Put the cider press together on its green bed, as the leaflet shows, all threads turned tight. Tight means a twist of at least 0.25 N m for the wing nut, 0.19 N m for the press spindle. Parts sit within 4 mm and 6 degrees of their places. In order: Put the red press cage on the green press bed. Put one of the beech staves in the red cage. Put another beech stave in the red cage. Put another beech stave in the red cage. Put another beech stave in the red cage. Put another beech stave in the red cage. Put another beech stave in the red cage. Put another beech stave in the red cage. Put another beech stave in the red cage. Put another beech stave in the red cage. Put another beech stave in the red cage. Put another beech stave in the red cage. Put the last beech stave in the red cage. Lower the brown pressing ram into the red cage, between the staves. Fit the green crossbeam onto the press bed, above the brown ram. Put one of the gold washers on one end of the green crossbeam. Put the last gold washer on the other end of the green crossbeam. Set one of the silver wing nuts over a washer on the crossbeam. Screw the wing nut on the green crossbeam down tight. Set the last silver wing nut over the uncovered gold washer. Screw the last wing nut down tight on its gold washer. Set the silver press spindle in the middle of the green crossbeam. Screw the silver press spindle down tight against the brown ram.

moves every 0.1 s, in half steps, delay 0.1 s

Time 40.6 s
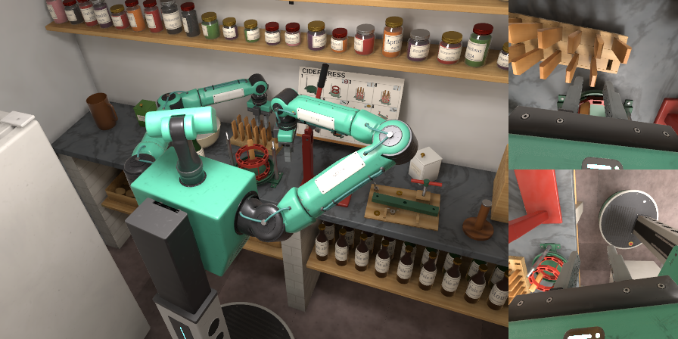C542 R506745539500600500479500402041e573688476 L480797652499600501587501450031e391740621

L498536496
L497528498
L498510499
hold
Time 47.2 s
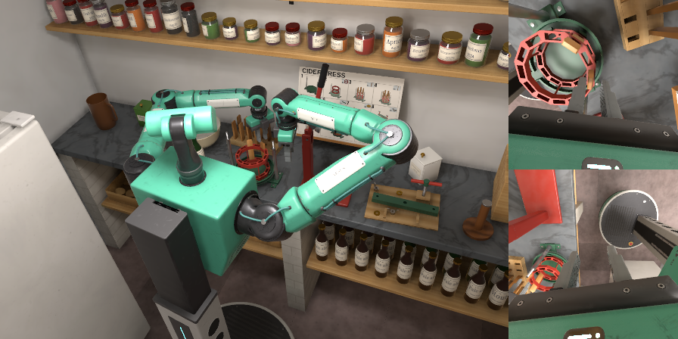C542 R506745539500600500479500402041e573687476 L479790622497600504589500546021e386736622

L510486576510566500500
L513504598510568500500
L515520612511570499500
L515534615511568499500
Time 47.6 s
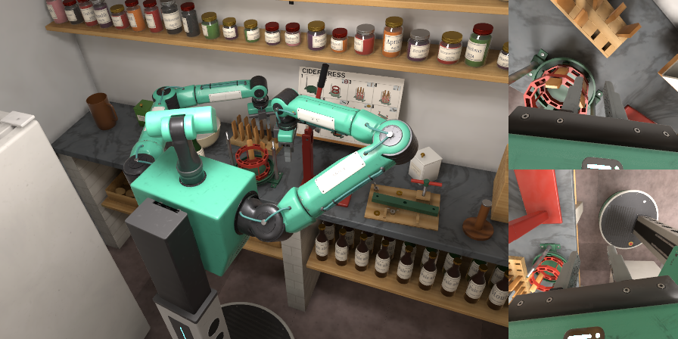C542 R506745539500600500479500402041e573687476 L482787638500599511600500500031e388733621

L512540603511562499500e524518498
L507538576510550497500
L505526549508536496500
L501514521505520496500
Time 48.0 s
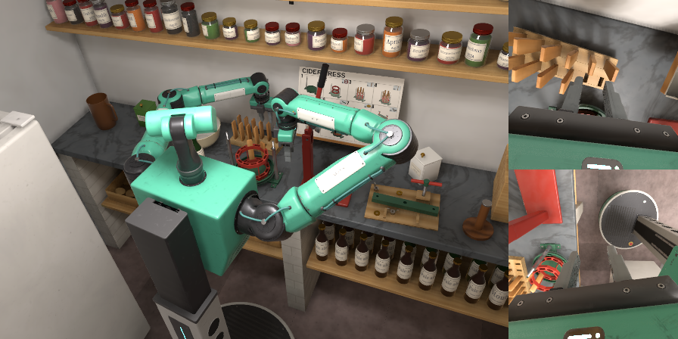C542 R506745539500600500479500402041e573687476 L485794659506599515590501457031e392737621

L501504506503506500500
hold
L500498497
hold
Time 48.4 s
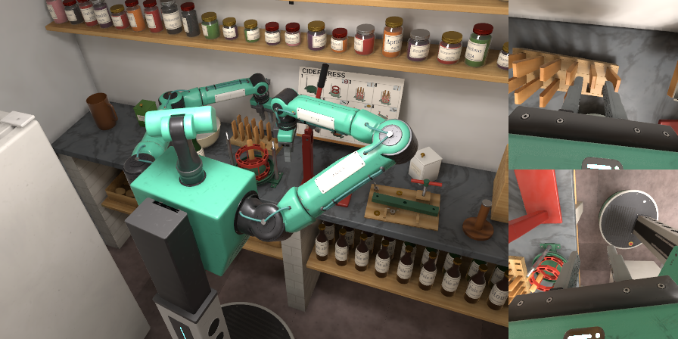C542 R505745539500600500479500402041e573687476 L486796662508598517586502449031e393739621

hold
L498504496
L496516495
L498524496
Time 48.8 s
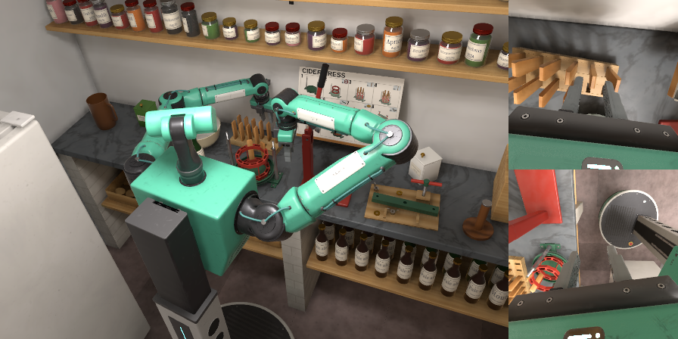C542 R506745539500600500479500402041e573687476 L486797662508598517586502450031e392739621

L498524499
L500516500
hold
hold
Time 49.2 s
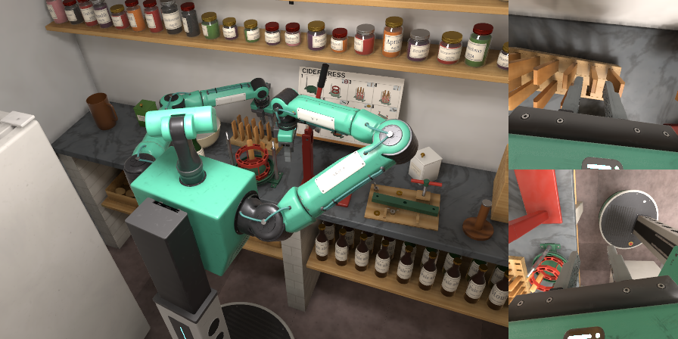C542 R506745539500600500479500402041e573687476 L486802662508598517586502450031e392741621

L500496497500500500469
hold
hold
hold
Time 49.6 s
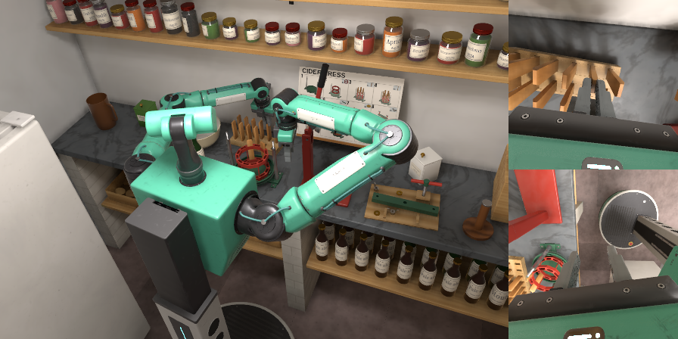C542 R506745539500600500479500402041e573687476 L486802662508598517586502450008e393741621

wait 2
L497474498
L498450496
L494432488501500498500
L487426475e486464502
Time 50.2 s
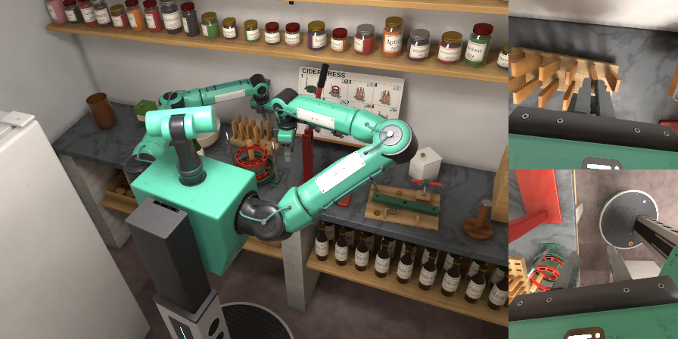C542 R506745539500600500479500402041e573687476 L486795662508598517586502450008e392739621

L472420451e466456502
L461418430502498501500
L453420416502496501500
L450416414500496500500
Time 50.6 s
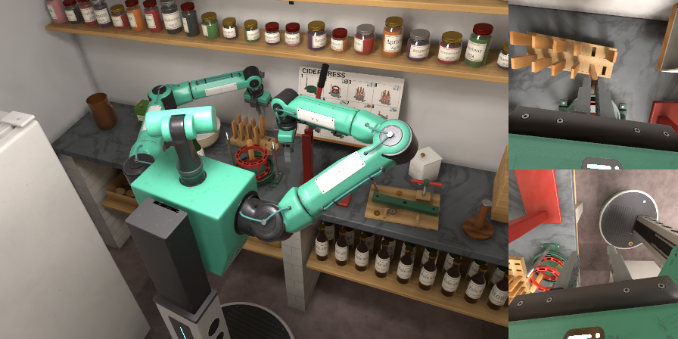C542 R506745539500600500479500402041e573688476 L479779651508598519587502451008e384731622

L446418413500496500500
L443422413500496500500e449462491
L442428415497494500500e450464489
L440440421497494500500e449472488
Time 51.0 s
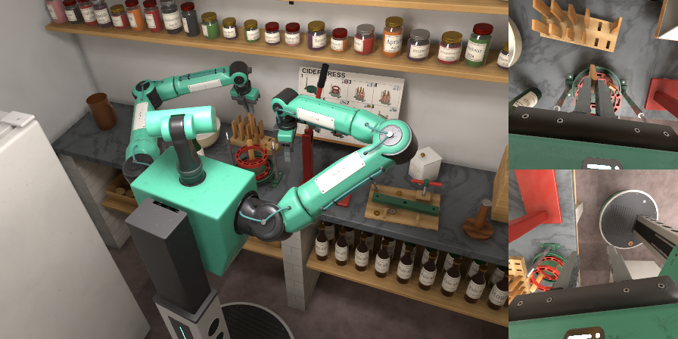C542 R505745539500600500479500402041e573687476 L468763633508598520588502453008e371723620

L442468431496494502500e455488490
L445496443496494502500e459500491
L454528455
L463552466499496502500
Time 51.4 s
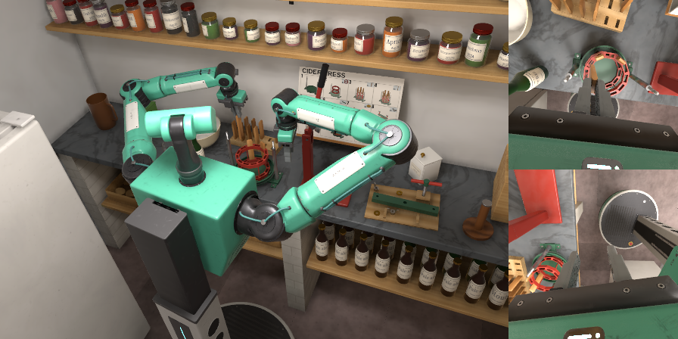C542 R505745539500600500479500402041e573687476 L456758620507598519590502457008e361720618

L479558481499498502500
L490550493
L500528497
L500508497
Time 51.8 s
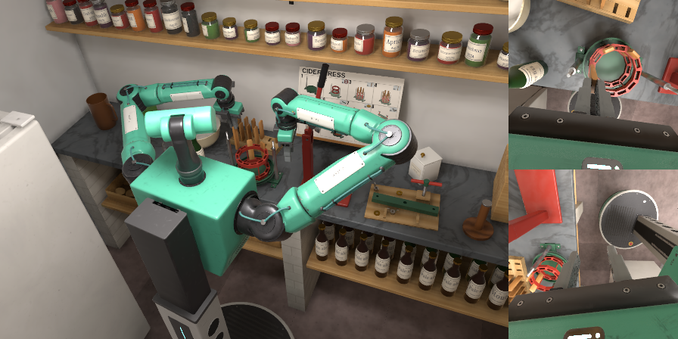C542 R505745539500600500479500402041e573687476 L452770618506598518591502458008e356725618

hold
hold
L498508496500496500500
L496518495498492499500
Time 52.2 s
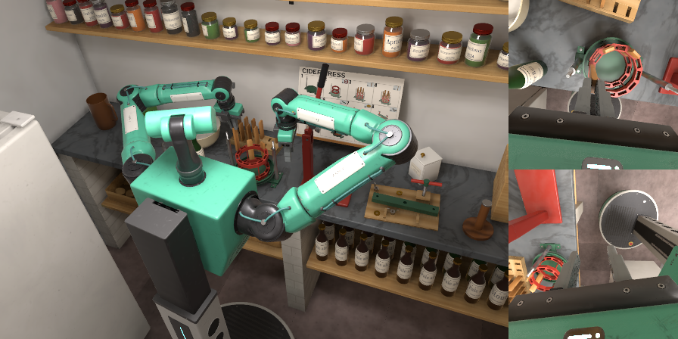C542 R505745539500600500479500402041e573687476 L452770617506598518591502458008e356726618

L496524495
L498526496
L498540499
L498554499e496520502
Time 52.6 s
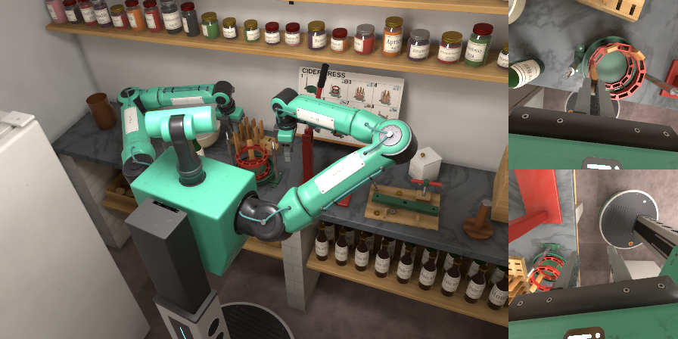C542 R505745539500600500479500402041e573687476 L452776617506598518592501461008e355728618

L498564499e496524502
L498566499e503528502
L500556500e503524502
L498540499503500500500e499518502
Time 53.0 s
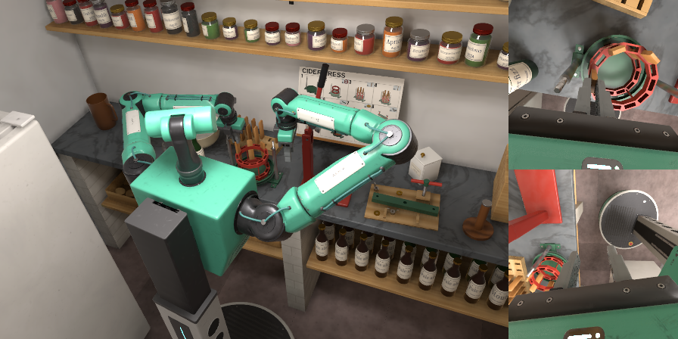C542 R505745539500600500479500402041e573687476 L452789617506598517592501461008e355733618

L498532499
L498526499
L497518500
hold
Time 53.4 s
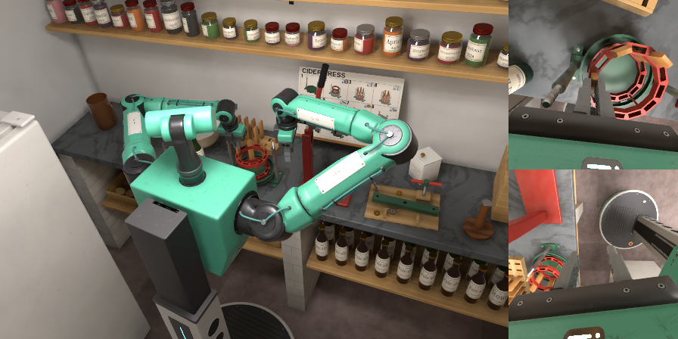C542 R506745539500600500479500402041e573687476 L452796617507598518592501461008e355736618

hold
hold
L498498499500498500513
hold
hold
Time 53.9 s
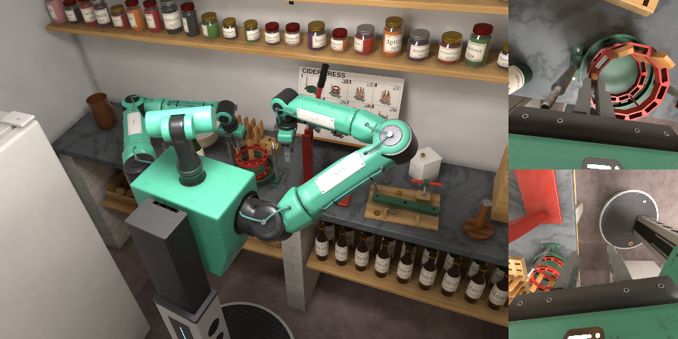C542 R506745539500600500479500402041e573687476 L452796617507598518592501461016e355737618

hold
L501488498
L504470498500502500500
L515458507498504499500
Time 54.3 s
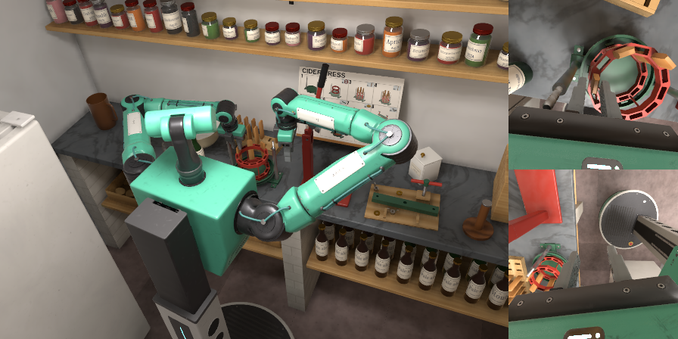C542 R505745539500600500479500402041e573687476 L452796617507598518592501462021e355737618

L533460526497508498500
L551472549497510498510
L562490567498508499500e559492512
L569504578500506500500
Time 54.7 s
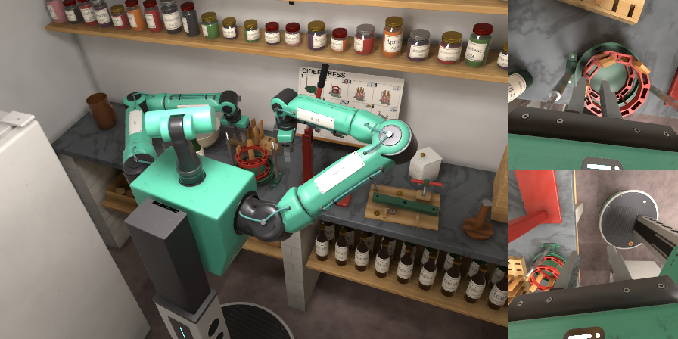C542 R505745539500600500479500402041e573687476 L458788623509598516590499457021e360734619

L575512583502506501500
L581518582502506501500
L584522582503504500500
L580524576504504501500e600514501
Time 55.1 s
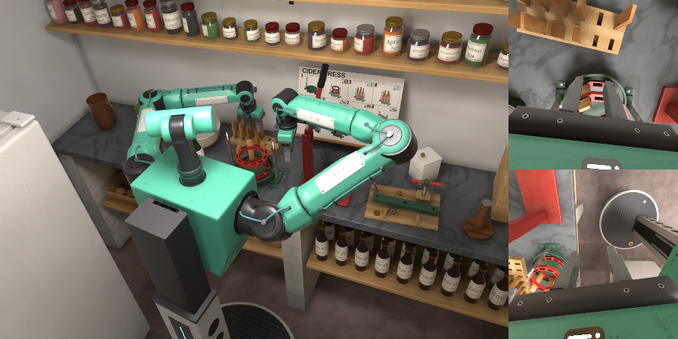C542 R505745539500600500479500402041e573687476 L474790640508599515588500453031e376735622

L576524568504504501500e596512496
L564520554504504501500e586512493
L546518538e567514491
L527508523503502500500e542506494
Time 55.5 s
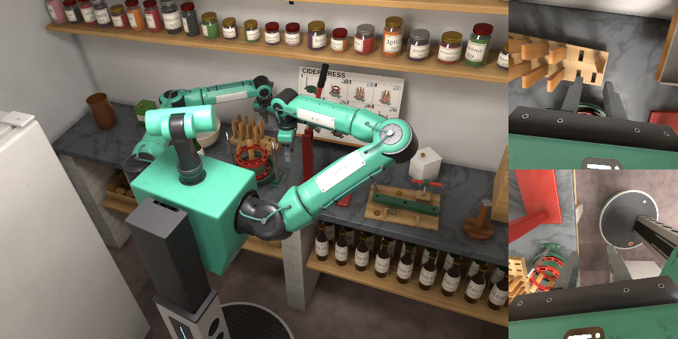C542 R506746539500600500479500402041e573687476 L490795654507598516587501451031e395738621

L511502509
hold
L497498498501500498500
hold
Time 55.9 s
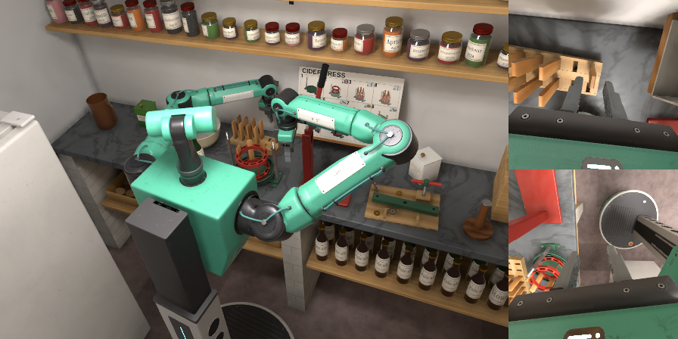C542 R506745539500600500479500402041e573687476 L494797657508598516586502450031e400738620

hold
L497510498
L497520498
L497524498
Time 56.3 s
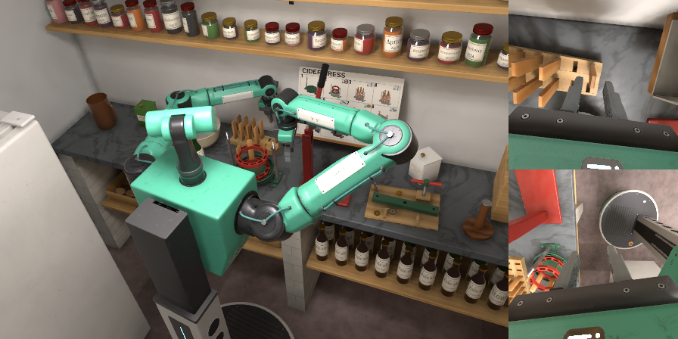C542 R506745539500600500479500402041e573687476 L494797657508598517586501450031e400739620

L499518502
L500510500
hold
hold
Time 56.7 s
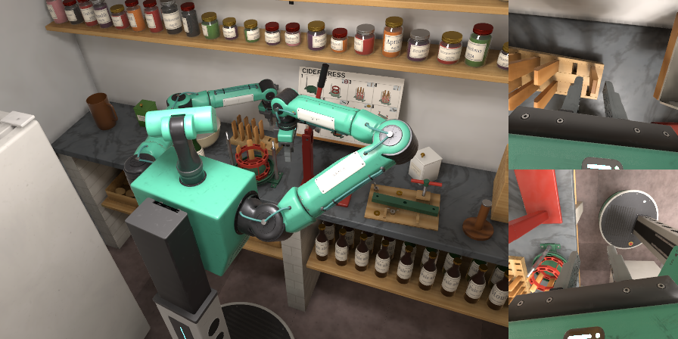C542 R506745539500600500479500402041e573687476 L494802657508598517586501450031e400741620

L497498498501500498469
hold
L498500499500500500500
L498498499
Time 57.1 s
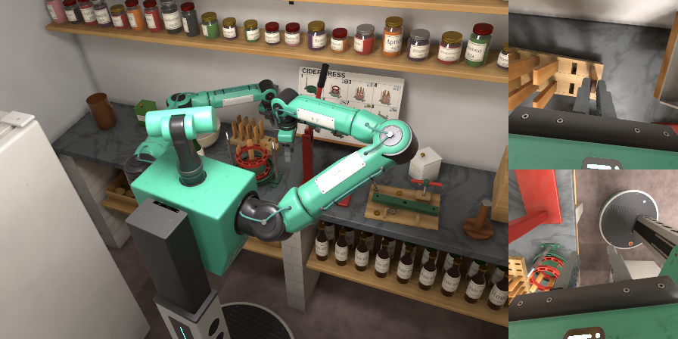C542 R506745539500600500479500402041e573687476 L494802657509598517586501450008e399741620

hold
hold
hold
L498474499
L498448496
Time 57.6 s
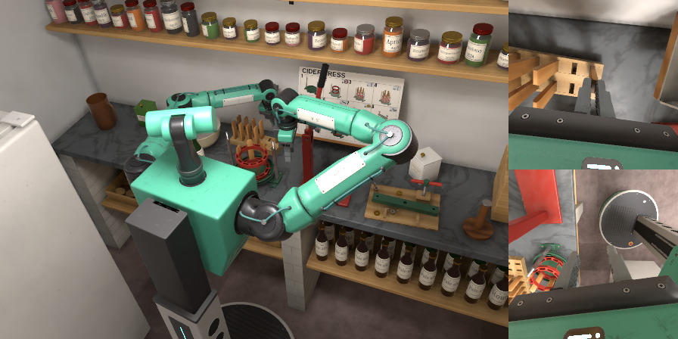C542 R506745539500600500479500402041e573687476 L494802657508598517586501450008e400741620

L498426483
L497420465500498500500e493458500
L496416436501498498500
L493414411501496498500
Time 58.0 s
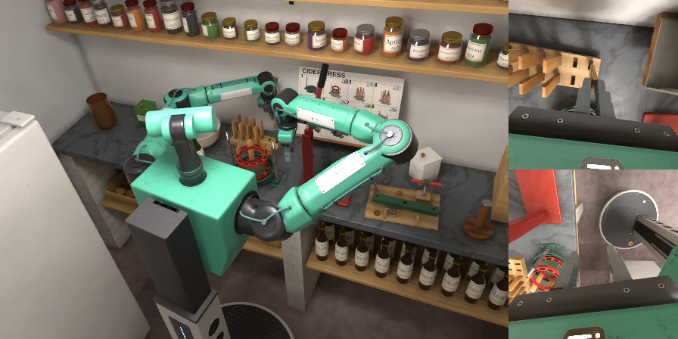C542 R506745539500600500479500402041e573687476 L494789654508598517587501450008e398735620

L486416396
L481420390497496500500
L475426388497496500500e480458497
L469434386499496502500
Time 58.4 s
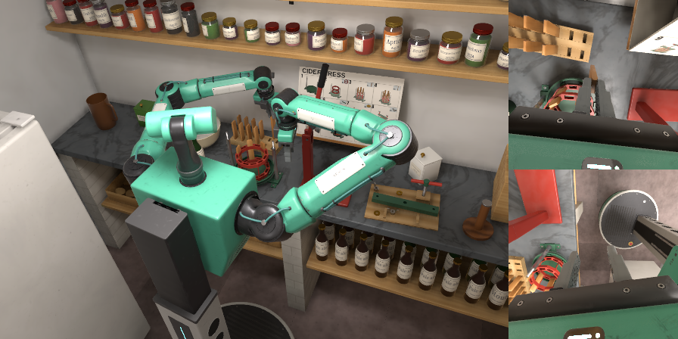C542 R506745539500600500479500402041e573688476 L491772634509598519588501453008e392726620

L462448388499494502500
L461470397498490503500
L466498419496488502500
L475524443497490500500e494504501
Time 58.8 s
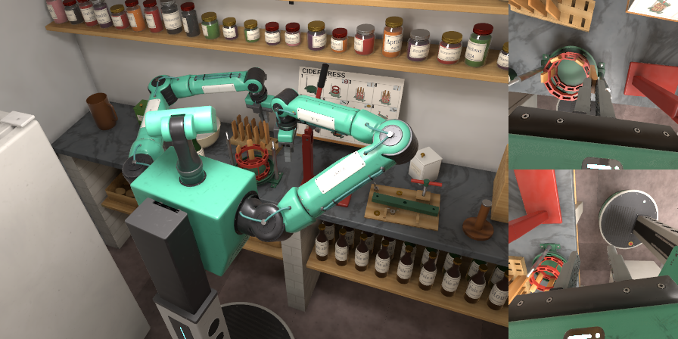C542 R506745539500600500479500402041e573687476 L485762614508598519590501456008e388719620

L485544471
L493546490
L497530498
L498510499
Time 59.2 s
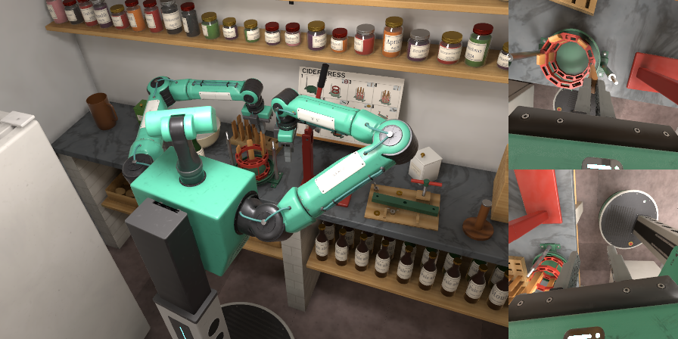C542 R506745539500600500479500402041e573687476 L480769605507598518592501461008e387722620

hold
hold
L498508499502500501500
L497518500503502500500
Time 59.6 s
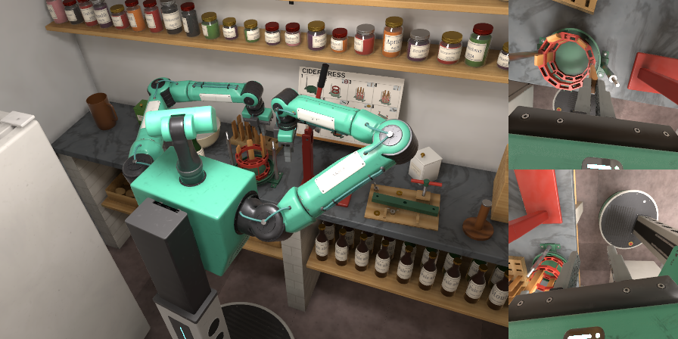C542 R506745539500600500479500402041e573687476 L480771605507598518592501461008e387723620

L497524500
L498528499
L498542499
L498556499
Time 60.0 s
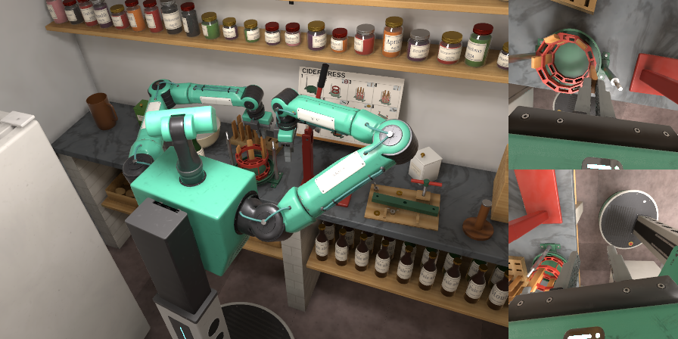C542 R506745539500600500479500402041e573687476 L480775605507598519592501460008e386725621

L497564500
L497562500e500528503
L497550500
L497538500
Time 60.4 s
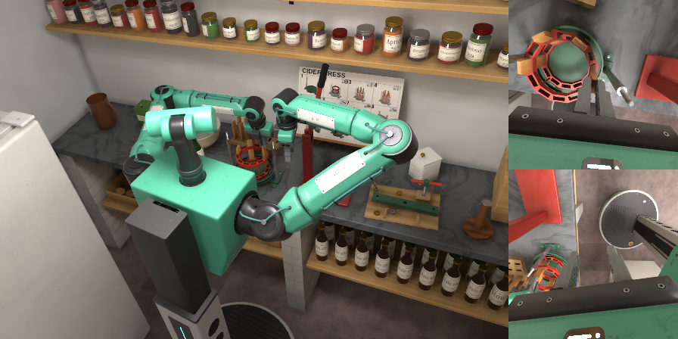C542 R506745539500600500479500402041e573687476 L480788605507598519592501460008e387732622

L497532500
L497526500
L497518500
L497506500502500501500
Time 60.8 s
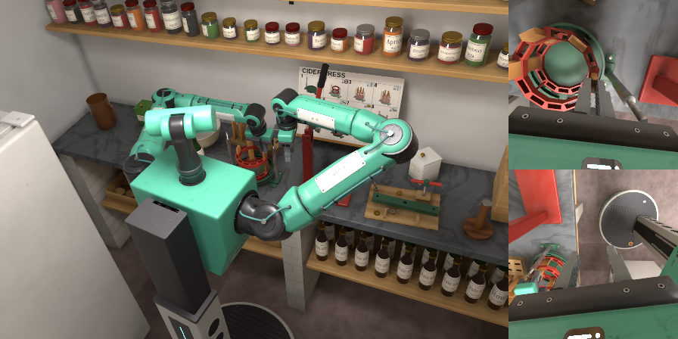C542 R506745539500600500479500402041e573687476 L480795605507598518592501460008e387735622

hold
hold
L498498499500500500500
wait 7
L498498499500500500513
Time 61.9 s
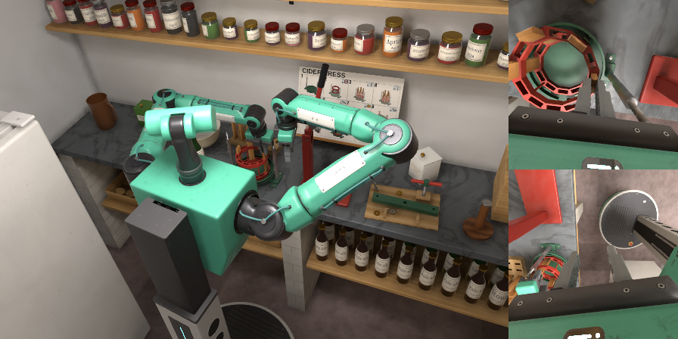C542 R506745539500600500479500402041e573687476 L480796605507598519592501460008e387736622

hold
hold
hold
L498494499
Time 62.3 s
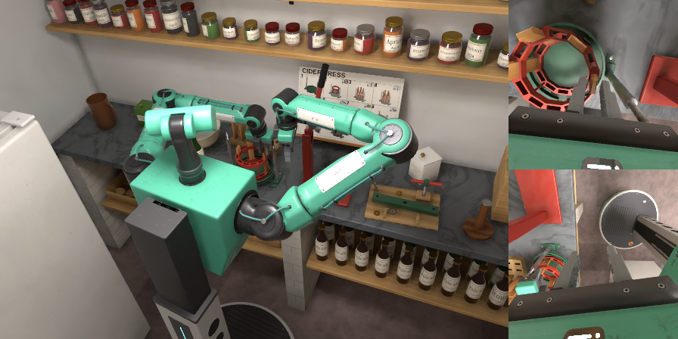C542 R506745539500600500479500402041e573687476 L480796605507598518592501460021e387736622

L494476501499502502500
L490456513498504503500
L488450541491508506500
L486458570487512507510
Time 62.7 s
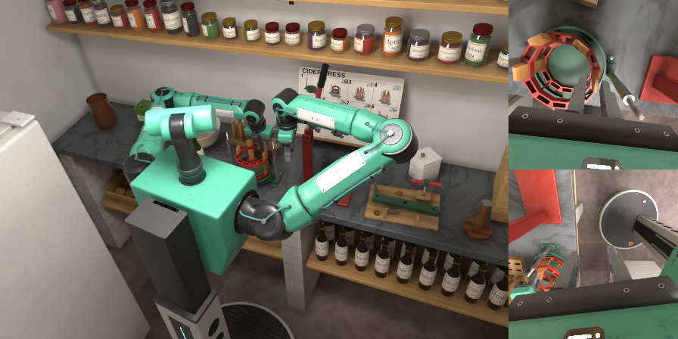C542 R506745539500600500479500402041e573687476 L479790607506598517591502458021e386734622

L484480596488510506500
L482502612491508506500e487504500
L479520620492504504500e494514501
L477528621493502502500e497516500
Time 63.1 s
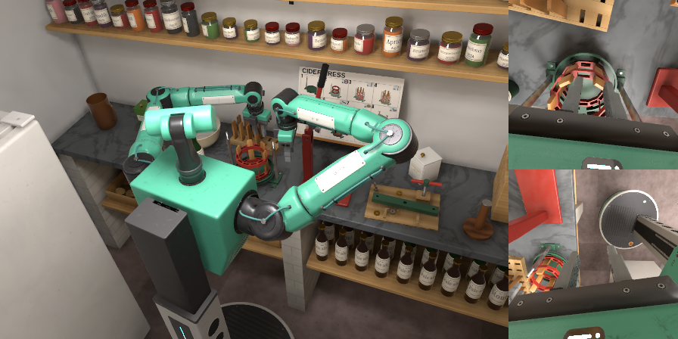C542 R506745539500600500479500402041e573687476 L477788628502600508587502452031e382733622

L473536618494502501500
L472536605496502502500
L478532579499502502500
L485522552499502502500
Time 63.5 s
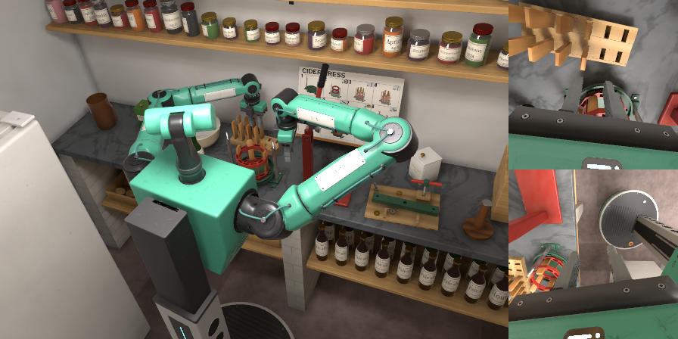C542 R505745539500600500479500402041e574686476 L472795652500600502587501450031e382736622

L492510524
hold
hold
hold
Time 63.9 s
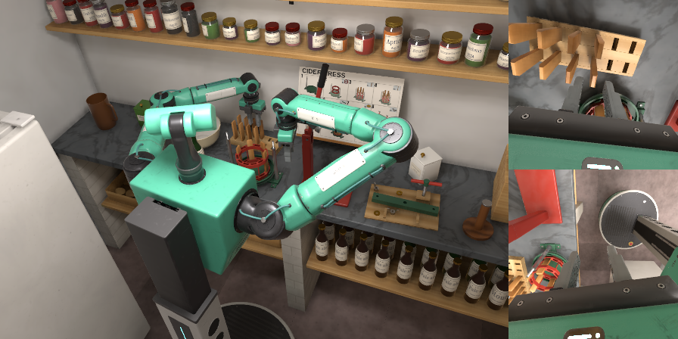C542 R506745539500600500479500402041e574686476 L471797657500600502586501450031e383738622

L500514497
L500528497
L500532497
L498524499
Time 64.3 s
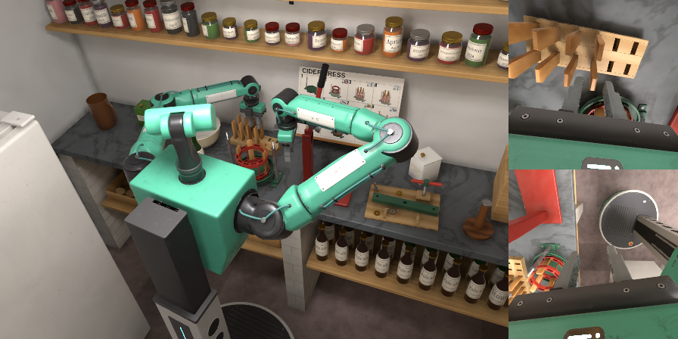C542 R506745539500600500479500402041e574686476 L471801657499600502586501450031e383740622

L497514498
hold
hold
L500498497500500500469
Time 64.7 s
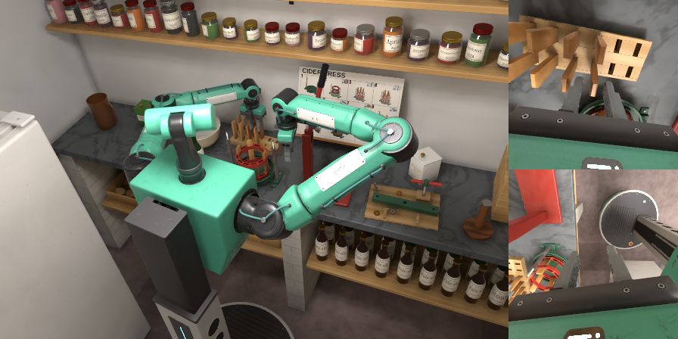C542 R505745539500600500479500402041e574686476 L471804657500600502586501450031e383742622

hold
hold
hold
hold
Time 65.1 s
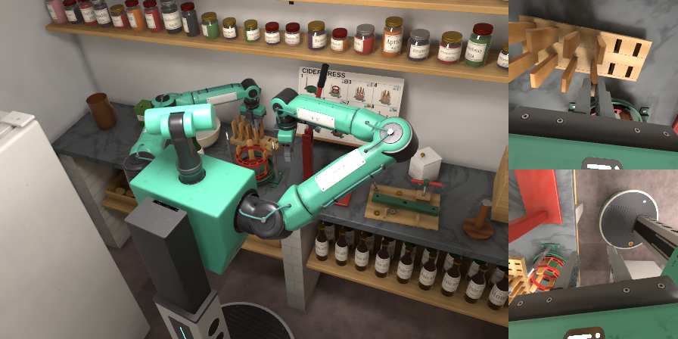C542 R506745539500600500479500402041e574686476 L471804657499600502586501450008e383742622

hold
L500472497
L498446496
L495424486503494500500
L489416471504486498500e480460500
L479408449505474496500e457454497
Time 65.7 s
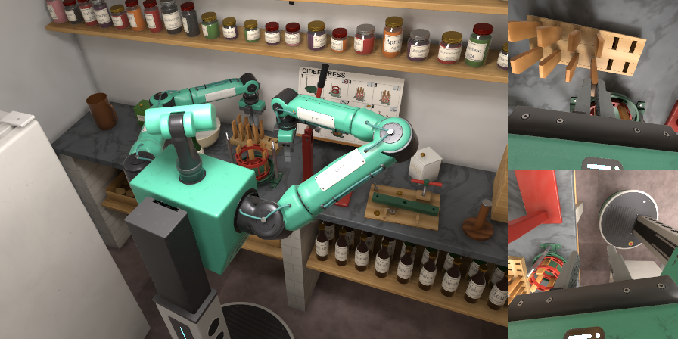C542 R506745539500600500479500402041e574686476 L471795656500600503587502451008e382738622

L469402428505464494500e444454495
L465402415505460494500
L467402409501458496500
L467408404500454497500
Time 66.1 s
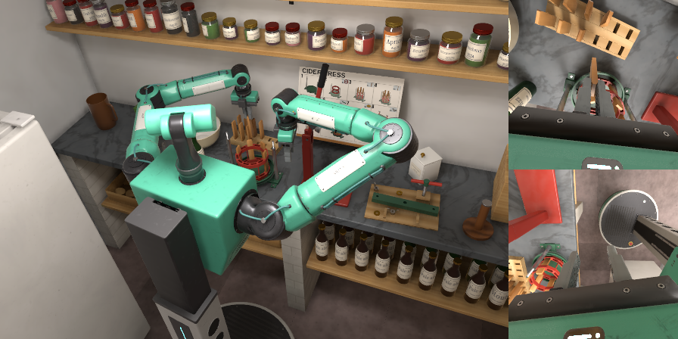C542 R505745539500600500479500402041e574686476 L465775643503600508596499472008e371728621

L469414398497452498500
L468426390493446500500e482460491
L471442387490440503500e490462493
L476474396490438503500e496476495
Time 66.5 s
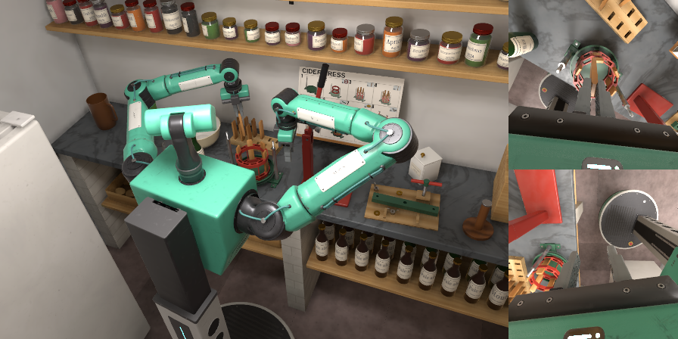C542 R506745539500600500479500402041e574686476 L458758622503600508600497507008e364720619

L486512413492440501500e498496499
L492552438493444502500
L496576456494452501500
L498574476497472500500
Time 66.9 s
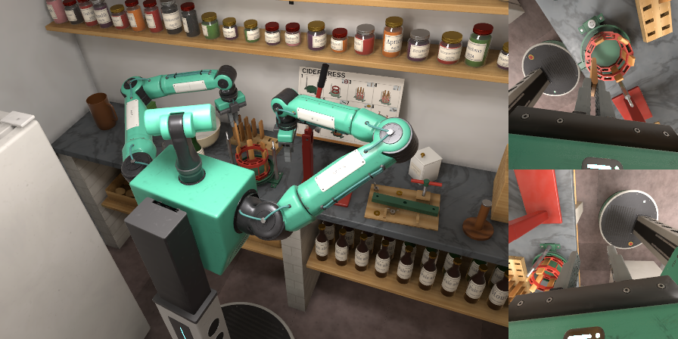C542 R506745539500600500479500402041e574686476 L454760605499600504587499548008e363718618

L497556490
L500530497
hold
hold
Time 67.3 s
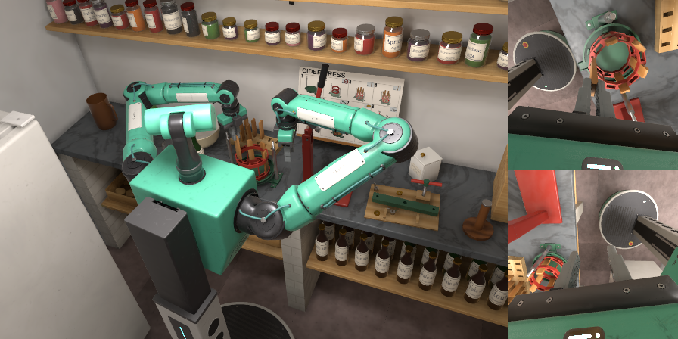C542 R505745539500600500479500402041e574686476 L454772602499600503581499559008e363724619

hold
L498508496500498500500
L498518496500498503500
L498524496
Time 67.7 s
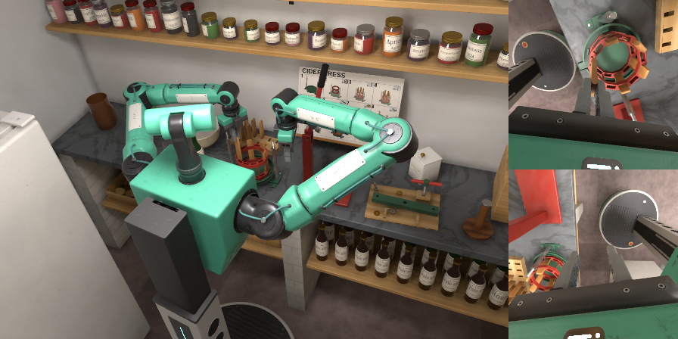C542 R506745539500600500479500402041e574686476 L454773602499600503580500559008e363724619

L498526499
L498540499
L496556499e499520502
L497566500
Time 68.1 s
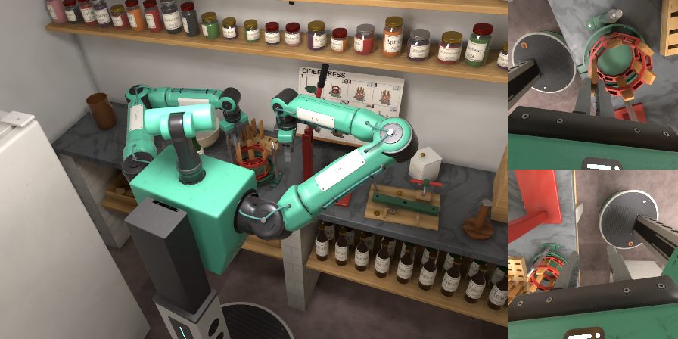C542 R506745539500600500479500402041e574686476 L454781602498600502580500559008e363727620

L497564500
L497554500
L497540500
L497532500
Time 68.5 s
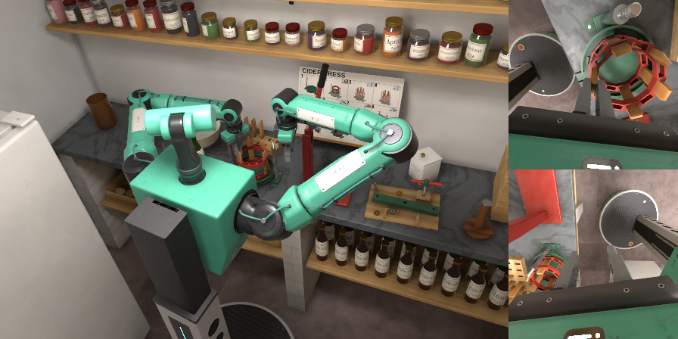C542 R506745539500600500479500402041e574686476 L453793602498600502581500559008e363733620

L497528500502498501500
L498516499
L498504499
hold
